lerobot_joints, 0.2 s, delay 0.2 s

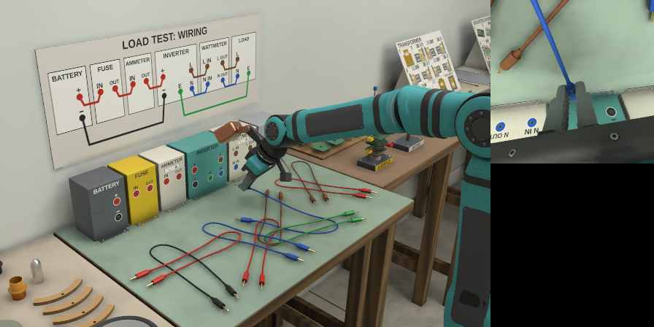R joints 21 -1 113 12 37 -21, 704 -216 55, 52 -6 -85, 13 99 1, 11. Camera 106 1005 742, 40 -82 -42, -90 -44 0
{"j1.pos": 21.0, "j2.pos": -0.7, "j3.pos": 113.2, "j4.pos": 12.5, "j5.pos": 37.0, "j6.pos": -21.2, "grip.pos": 10}

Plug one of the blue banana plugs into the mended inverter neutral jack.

{"j1.pos": 20.8, "j2.pos": 4.4, "j3.pos": 107.9, "j4.pos": 2.8, "j5.pos": 34.6, "j6.pos": -5.2, "grip.pos": 0}
